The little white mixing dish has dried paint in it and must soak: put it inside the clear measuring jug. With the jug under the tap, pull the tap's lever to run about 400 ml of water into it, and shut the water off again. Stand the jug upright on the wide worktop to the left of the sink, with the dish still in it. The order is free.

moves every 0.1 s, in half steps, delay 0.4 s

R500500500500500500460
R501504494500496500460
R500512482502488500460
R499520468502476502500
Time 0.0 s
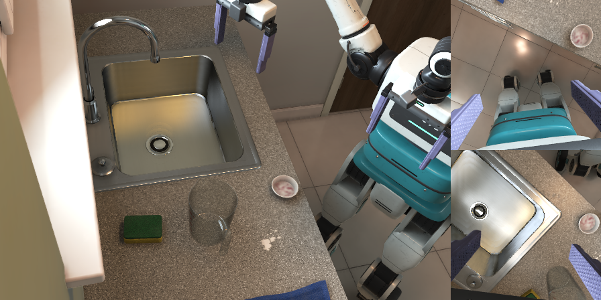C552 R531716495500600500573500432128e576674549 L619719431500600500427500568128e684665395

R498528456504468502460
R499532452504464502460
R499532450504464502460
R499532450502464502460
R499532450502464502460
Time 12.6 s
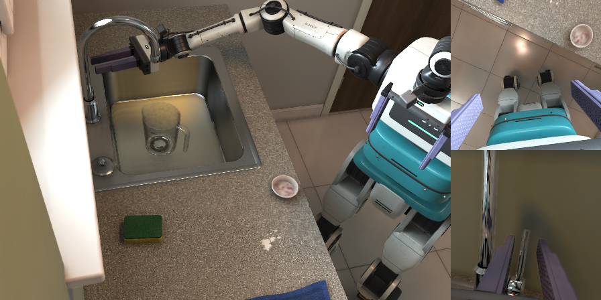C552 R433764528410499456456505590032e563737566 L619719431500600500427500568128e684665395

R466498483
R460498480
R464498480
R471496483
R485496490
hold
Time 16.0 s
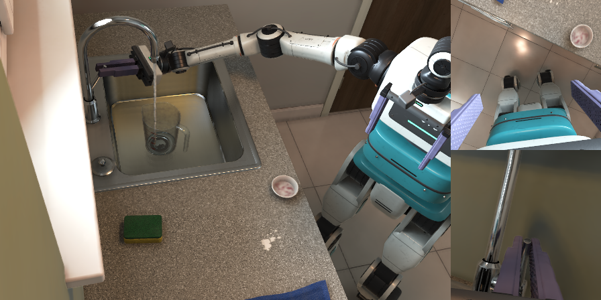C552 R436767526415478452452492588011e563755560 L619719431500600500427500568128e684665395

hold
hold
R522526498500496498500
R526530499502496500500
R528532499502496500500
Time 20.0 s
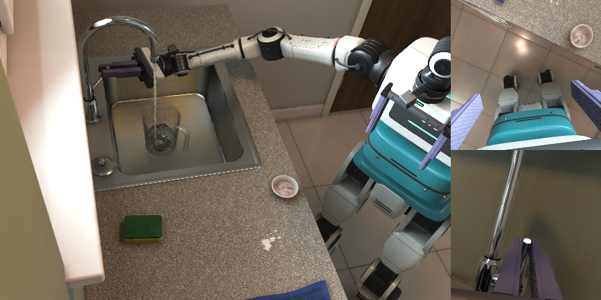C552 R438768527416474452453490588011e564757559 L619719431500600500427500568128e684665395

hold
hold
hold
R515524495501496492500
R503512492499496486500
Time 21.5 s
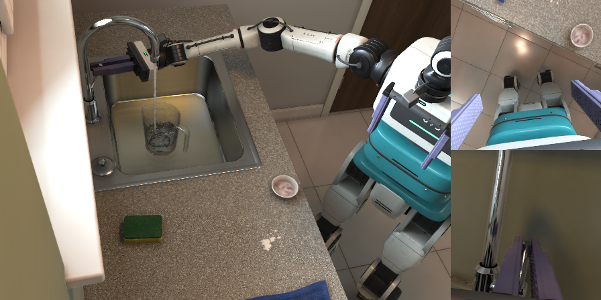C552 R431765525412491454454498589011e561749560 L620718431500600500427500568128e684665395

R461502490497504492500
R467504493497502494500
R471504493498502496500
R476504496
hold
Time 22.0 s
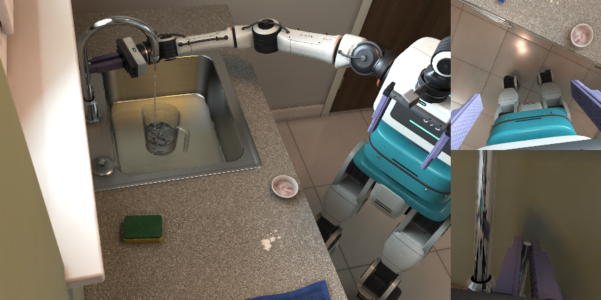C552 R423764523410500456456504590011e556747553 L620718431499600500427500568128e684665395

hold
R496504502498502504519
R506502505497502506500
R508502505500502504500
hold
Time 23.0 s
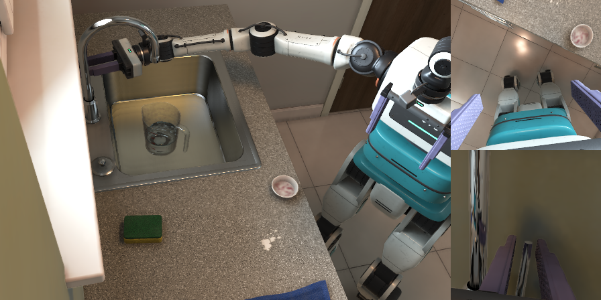C552 R421764522410500457457506590030e555747551 L619719431500600500427500568128e684665395

hold
hold
hold
R510502505
R523500512
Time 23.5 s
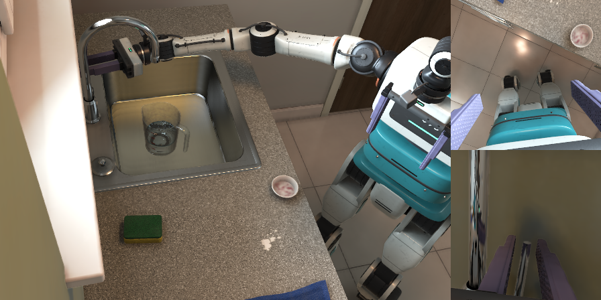C552 R421764522410500456456505590030e555747551 L619719431500600500427500568128e684665395

R534498517500500502500
R540498518e527466553
R542502518500500500500e520444546
R541508516501502494500
R537514512501502490500
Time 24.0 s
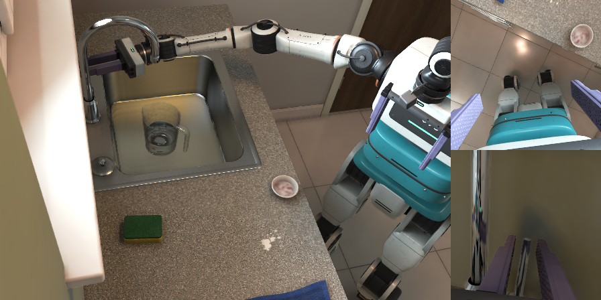C552 R423764524410500457457506590030e557746555 L619719431500600500427500568128e684665395

R533518509501502488500
R533520513501504488500e490410479
R547528517502506482500e489402467
R564540520505508472500e499396466
R574544527505510468500e511406471
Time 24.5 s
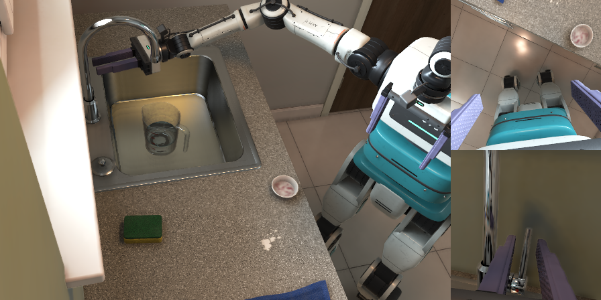C552 R435765528410503457457506590030e562729565 L619719431500600500427500568128e684665395

R578546528503512466500
R578548526503512466500
R576546523503510466500
R569542519503508466500
R557540512503508466500
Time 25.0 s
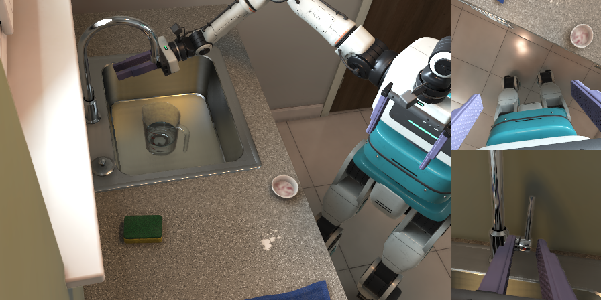C552 R450774532410523463465511593030e561703558 L619719431500600500427500568128e684665395

R544536506503510466500
R536532501505510466496
R532528499505508464500
R528526499503508464500e513490509
R520518500503508470500e501490490
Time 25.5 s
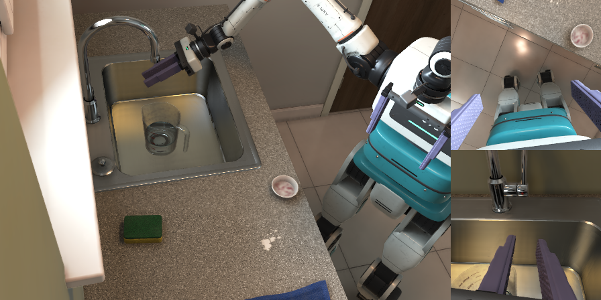C552 R469786538418551473478517596030e565688552 L619719431500600500427500568128e684665395

R514514501504508476500e485484452
R514514499504508478500e470482413
R516516498502508474500
R519518494503508470500
R519522492503510466500e465524386
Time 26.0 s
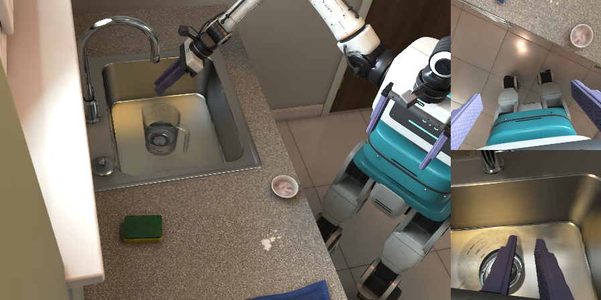C552 R478793539437575481492518598026e567684550 L619718431500600500427500568128e684665395

R519520492503510466500e472534415
R519518494503510466500e476538437
R517516494503510466500e480540460
R513512495505510470500e484534478
R510508497504508478500e489524493
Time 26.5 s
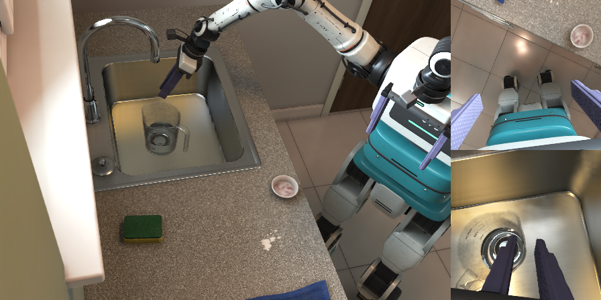C552 R482798538457590489504514599026e557684520 L619719430500600500427500568128e684665395

R506504499501504488500e492514499
R502502500
hold
hold
R498510500500502500494
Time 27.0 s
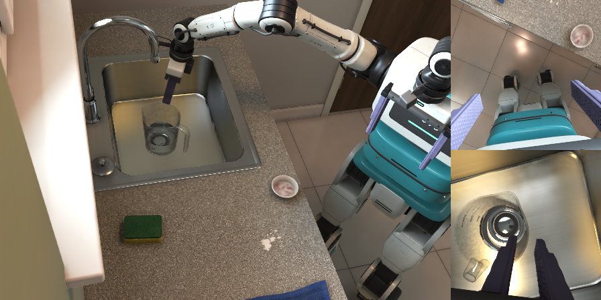C552 R486802536483598495515507599026e552693510 L619719431500600500427500568128e684665395

R496522500e494510516
R492538497e492516525
R490548497e488526525
R490552497e486532525
R490552497e488532525
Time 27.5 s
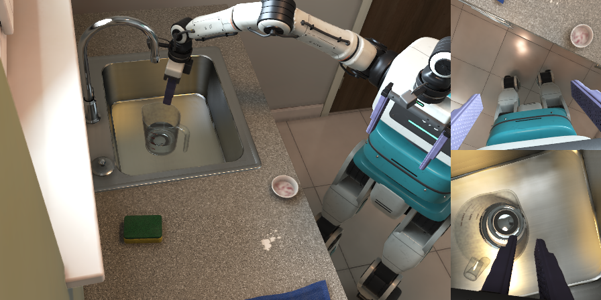C552 R486803536485599495516507598026e551694510 L619719431500600500427500568128e684665395

R492540497e490526519
R494526499
R498512500
R500504500
hold
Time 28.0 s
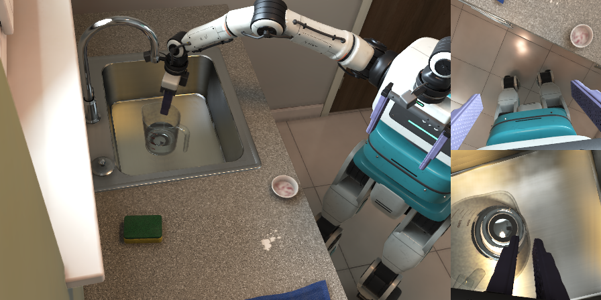C552 R484816535486599495516507598020e548702516 L619719431500600500427500568128e684665395

R500500500500500500480
hold
hold
hold
hold
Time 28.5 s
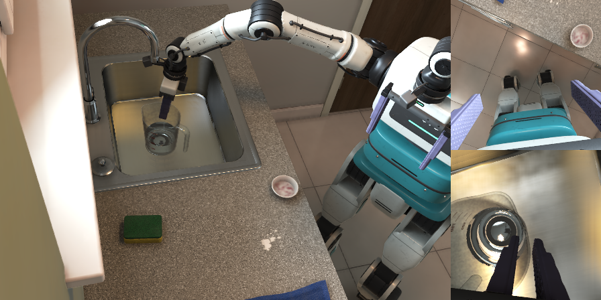C552 R483819535485599495516507598020e547704518 L619719431500600500427500568128e684665395

hold
hold
hold
R500488500e505488513
R506472503e510472521
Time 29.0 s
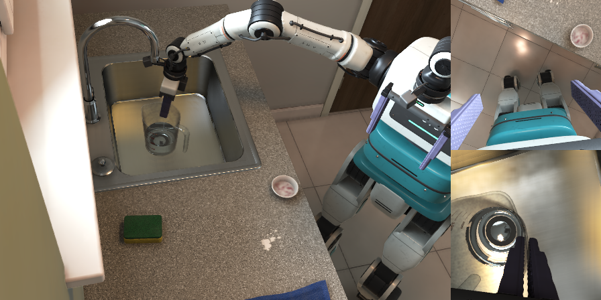C552 R483819535485599496516507598005e547704518 L619719431500600500427500568128e684665395

R525456506e521446530
R549444515e534426539
R559440514e543422538
R557438510e544428524
R552428499e549428513
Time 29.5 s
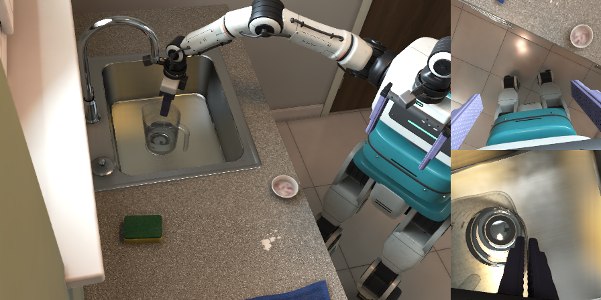C552 R484817536486599496516506598005e548702519 L619719431500600500427500568128e684665395

R547418488498500500500e557428514
R542412478e563432516
R537410469e568438529
R534410463e571450553
R534416455e571466573
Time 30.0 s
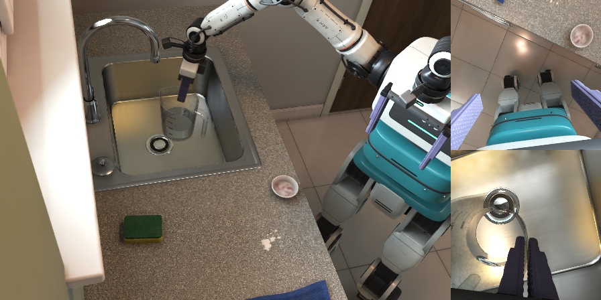C552 R498801538485599496516506598005e560681526 L619719431500600500427500568128e684665395

R534426443e562480570
R535440431e547490555
R534458419e527496533
R533476411e511500515
R531488407e498502502
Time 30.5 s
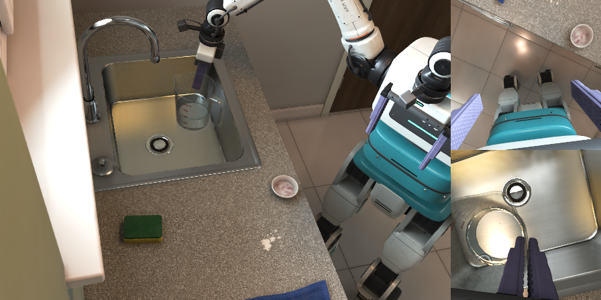C552 R509778530485599497516506599005e578666535 L619719431500600500427500568128e684665395

R531496407e488506495
R531498405e478512496
R531496405e472516497
R529496406e468520495
R529498406e463524488
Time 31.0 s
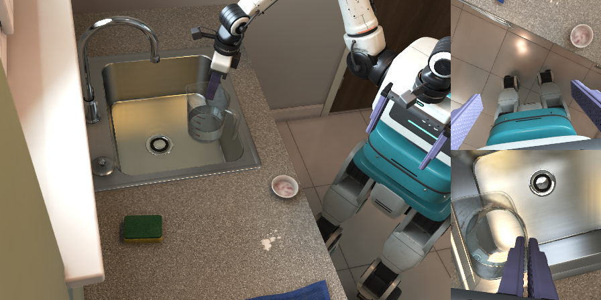C552 R517769507485599497516506599005e585664541 L619719431500600500427500568128e684665395

R529496404e460524482
R531494405e458526476
R531496405e459528468
R529498408e459528462
R524502420e463528462
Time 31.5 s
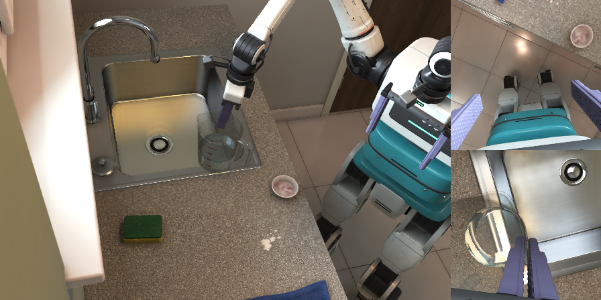C552 R526769481485599497516506598005e577667536 L619719431500600500427500568128e684665395

R520510436e467530469
R514522463e469532487
R505528486e474532501
R502526500e481526508
R500516500e487518507
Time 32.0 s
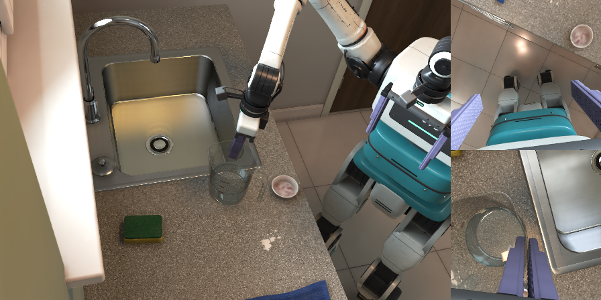C552 R533769457485599497517506598005e566674525 L619719431500600500427500568128e684665395

R500506498e493510505
R502500500
hold
hold
R500500500500500500520
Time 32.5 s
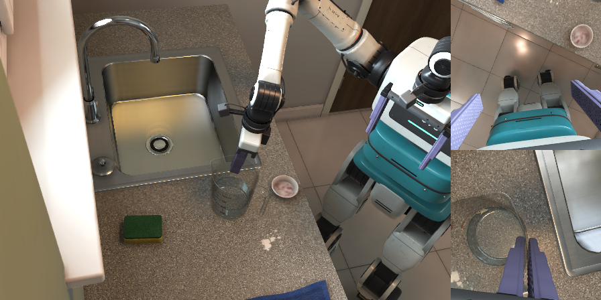C552 R535776452485599496516507598005e559681523 L619719431500600500427500568128e684665395

hold
hold
hold
hold
hold
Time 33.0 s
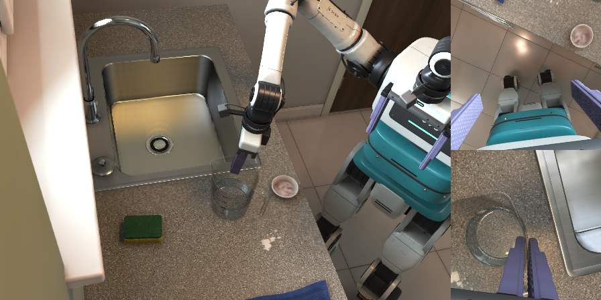C552 R535777452485599496516507598005e559681523 L619719431500600500427500568128e684665395

R502488500e495508512
R504474500e494512520
R508452505e504498520
R512434505e514484521
R525432508498498500500
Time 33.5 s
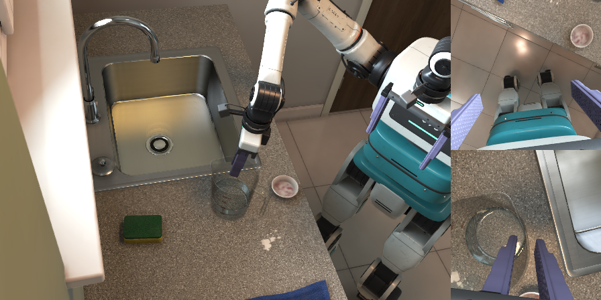C552 R535777452485599495516507598025e559682523 L619719431500600500427500568128e684665395

R540442518496498498500
R566462528495500493500
R585482538493500491500
R594492543491500491500
R594498543491498489500e509532571
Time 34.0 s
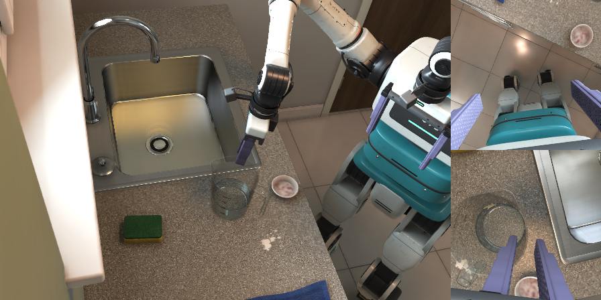C552 R538763453485599494516508598025e561680529 L619719431500600500427500568128e684665395

R591518537491498489500e500540558
R584540528493500491500e496540544
R559568514495500493500e490528515
R530588497e479516488
R511592487498498496500e477504468
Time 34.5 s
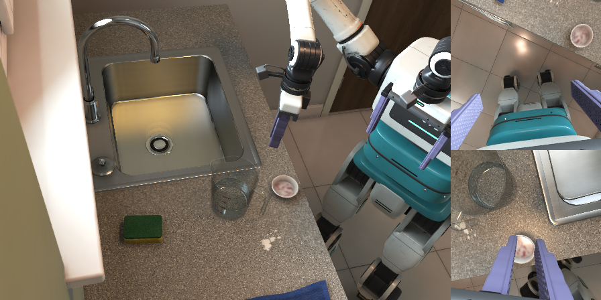C552 R561757463492599486515515598025e566683547 L619719431500600500427500568128e684665395

R503584486e480500460
R499560490e485500466
R499536494500500500500e488502477
R498516496
hold
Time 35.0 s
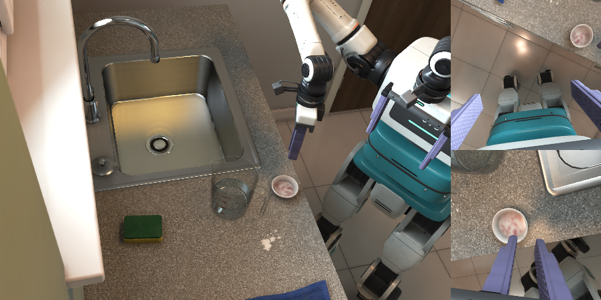C552 R574776465497598481516519597025e562689549 L619719431500600500427500568128e684665395

hold
hold
R500512498500500500494
R498526496
R499540492
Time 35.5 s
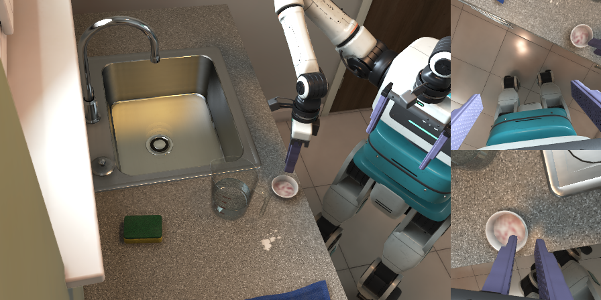C552 R574785463497598481516519597025e559689543 L619719431500600500427500568128e684665395

R499546490
R499540492
R499530494
R500516496
hold
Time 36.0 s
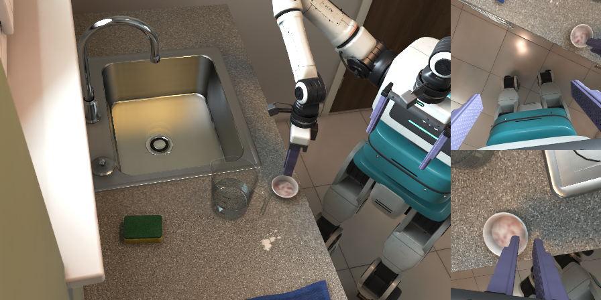C552 R574791462497598481516519597019e558689539 L619719431500600500427500568128e684665395

hold
R500500500500500500480
R500500500
hold
hold
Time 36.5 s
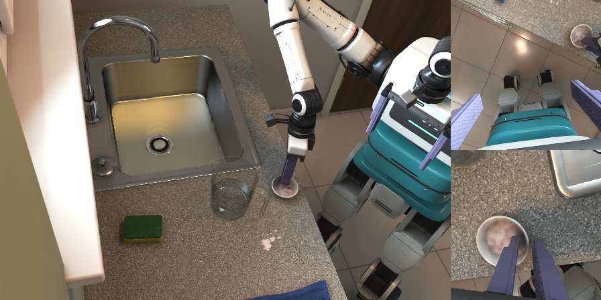C552 R574798461497598481515519597019e555690533 L619719431500600500427500568128e684665395

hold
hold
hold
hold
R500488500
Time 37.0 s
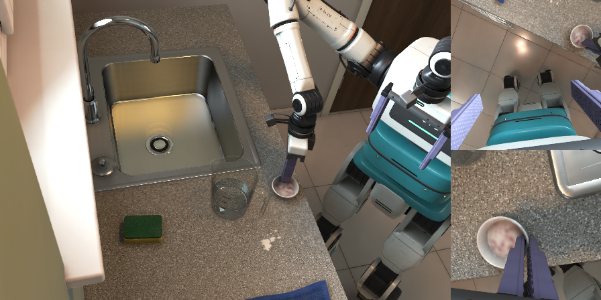C552 R574797461497598481515519597005e555690533 L619719431500600500427500568128e684665395

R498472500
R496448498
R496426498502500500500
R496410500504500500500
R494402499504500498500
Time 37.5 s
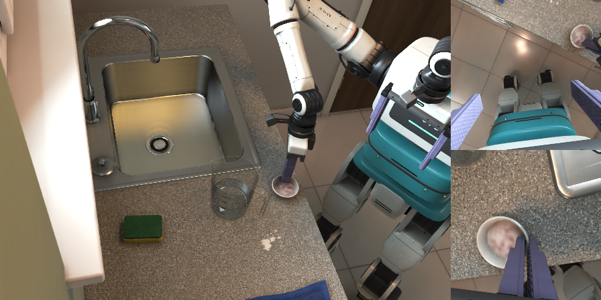C552 R574797461497598481516519597005e556690534 L619719431500600500427500568128e684665395

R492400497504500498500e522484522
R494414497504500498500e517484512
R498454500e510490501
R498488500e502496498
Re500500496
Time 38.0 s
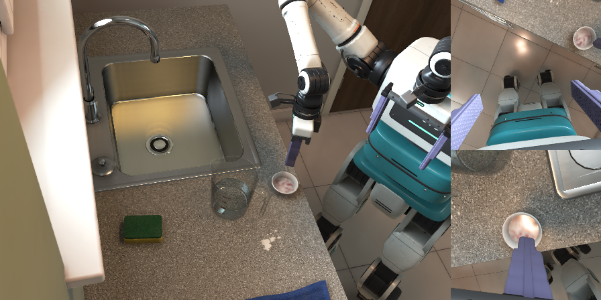C552 R573775461497599483516517597000e562685542 L619719431500600500427500568128e684665395

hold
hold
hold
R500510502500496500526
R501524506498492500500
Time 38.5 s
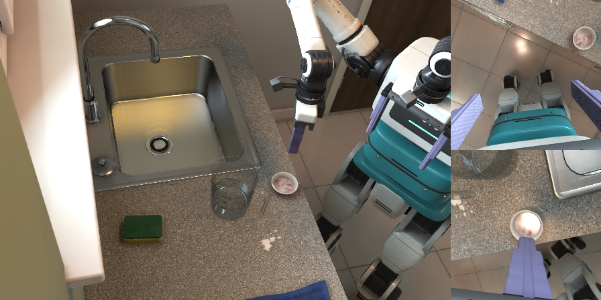C552 R572764460498599485516515598000e564683544 L619719431500600500427500568128e684665395

R501546514498486500500
R498564520496480500500
R498570520496478502500
R500568518496478502500
R501550514498482500500
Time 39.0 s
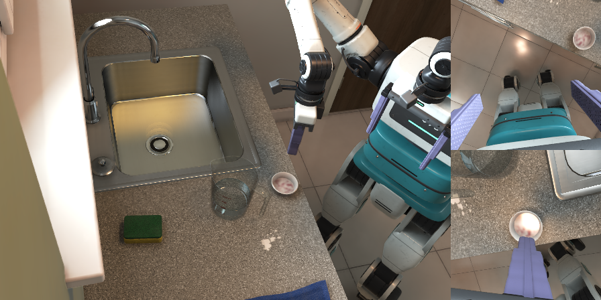C552 R572766461498599484513516598000e564684545 L619719431500600500427500568128e684665395

R501530508498490500500
R500514504
hold
hold
R500512498500500500494
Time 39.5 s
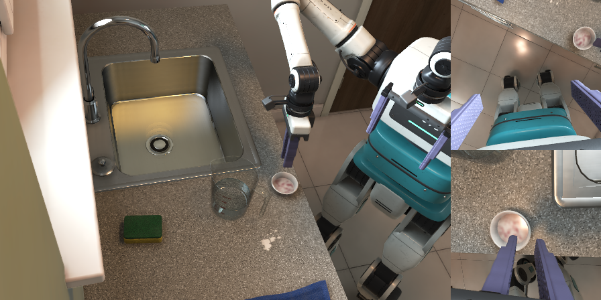C552 R572783466502598481494519598026e559695549 L619719431500600500427500568128e684665395

R501526494e492500483
R501538492e487502473
R499546490e485500468
R501542492e489498471
R501530494e492500479
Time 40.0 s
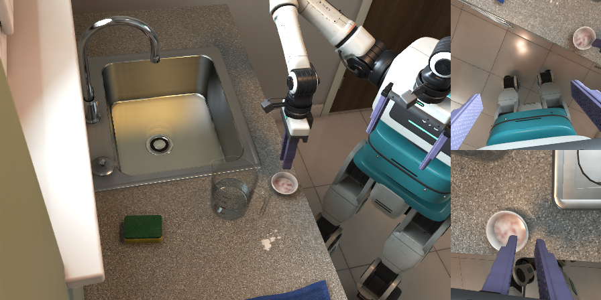C552 R572786466502598481492519598026e559697550 L619719431500600500427500568128e684665395

R500516496e495502489
Re498502498
hold
R500498500500500500480
hold
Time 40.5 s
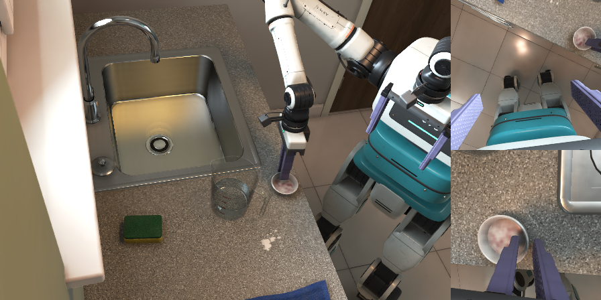C552 R572797464502598481492519598020e555696542 L619719431500600500427500568128e684665395

hold
hold
hold
hold
hold
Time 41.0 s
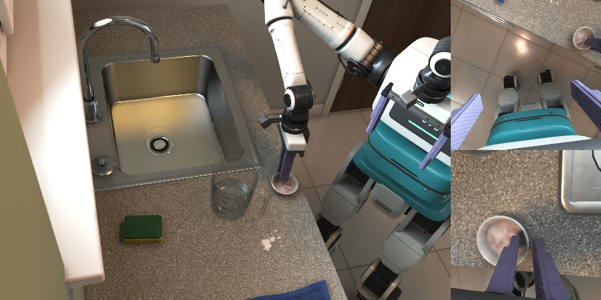C552 R572797464502598481492519598020e555696542 L619719431500600500427500568128e684665395

hold
R500488500
R500472500
R496448500502500502500
R496426498
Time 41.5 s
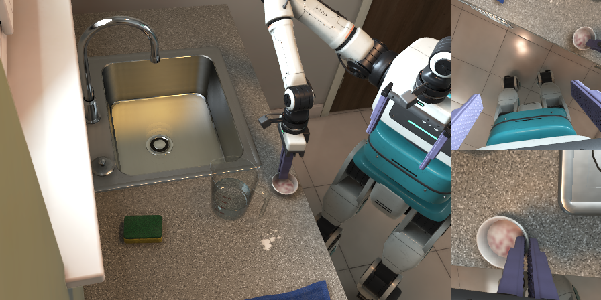C552 R572797464502598481492519598006e555696542 L619719431500600500427500568128e684665395

R494410497504498500500
R490404497e519480514
R490400495504500498500e517478508
R488402495506502499500e518470498
R473408487506500501500e516464483
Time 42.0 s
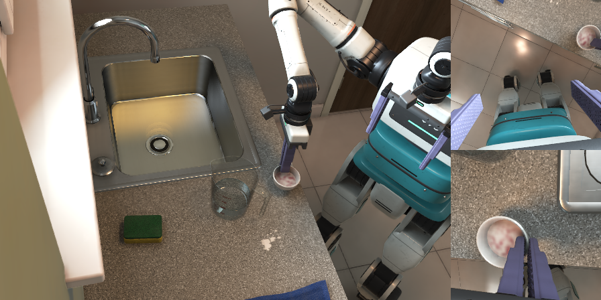C552 R571786464501598481492519598006e558694545 L619719431500600500427500568128e684665395

R456420478506500501500e511464471
R437448468506500501500e500470454
R420476458506500501500e492480441
R410496455506500503500e486488434
R410504455504500502500
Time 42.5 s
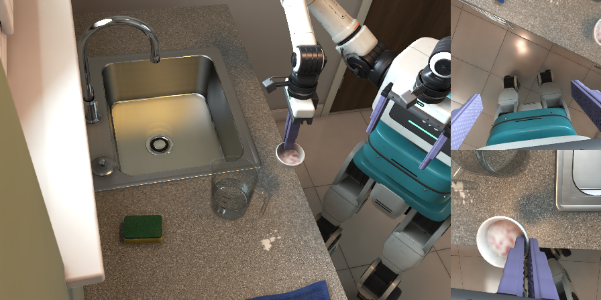C552 R567759462501599486492514599006e563686546 L619719431500600500427500568128e684665395

R416504458504500502500
R425506463504500502500
R446504473e488510459
R468502483e488514479
R484502494500502502500e493508491
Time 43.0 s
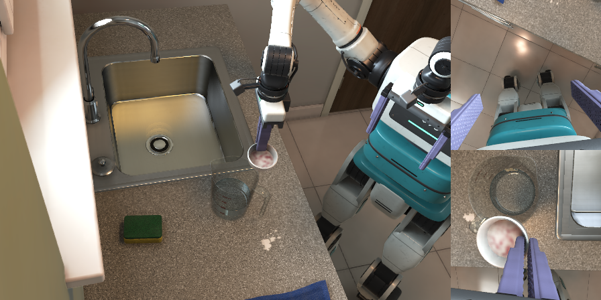C552 R546752451502600492492508599006e561681530 L619719431500600500427500568128e684665395

R494502499
R500500500500500502500
hold
R500498500
R500500500
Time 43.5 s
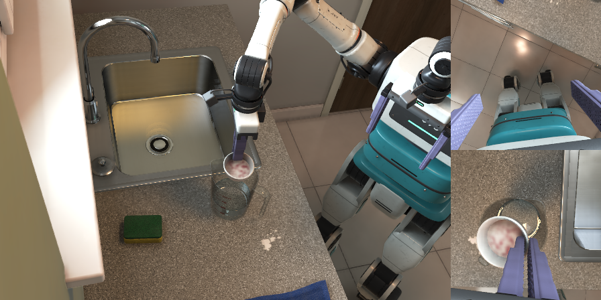C552 R533753445501600495492505600006e558683519 L619719431500600500427500568128e684665395

R500510500
R500524500
R500542500
R500558500
R498566500
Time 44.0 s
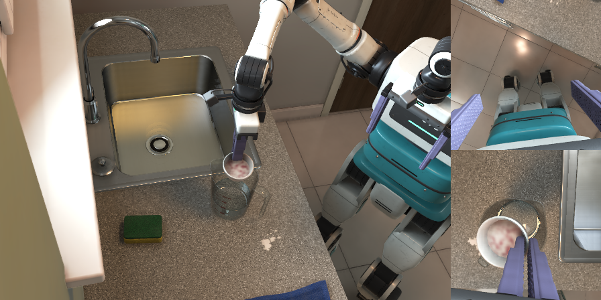C552 R533753445500600495492505600006e558683519 L619719431500600500427500568128e684665395

R500568500
R500564500e484526496
R500560498
R500556498
R500552498
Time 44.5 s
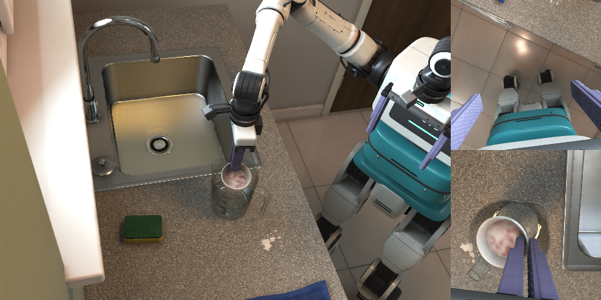C552 R533766445500600495492505600006e556686519 L619719431500600500427500568128e684665395

R500550500
R500548500
R500540498
R500530500
R500522500
